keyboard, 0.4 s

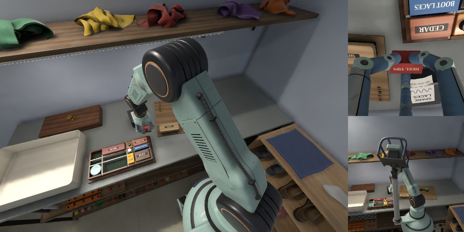R -170 649 397, 0 100 1, -96 -1 29, 24, tips 0 -18 145, 14 6 144, -23 13 147. Base. Head -18 53. Camera 765, 0 80 61, 100 0 0

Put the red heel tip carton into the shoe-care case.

> a94 s62 q2 x15 index 0 -4 -1 middle 0 1 0
